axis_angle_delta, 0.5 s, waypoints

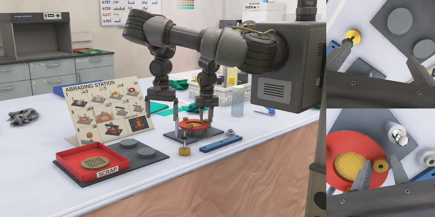R 556 -96 73, 0 0 -100, -61 -80 0, 37. L 519 233 172, 0 0 -100, 90 44 0, 110. Base. Camera -500 1137 596, 72 -64 -28, -67 -74 -2

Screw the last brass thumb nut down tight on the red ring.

right position: 0.0 0.0 0.0; rotation: 0.00 0.00 1.00 68.8
left position: 0.0 0.0 -0.1
base: 0.0 0.0 0.0
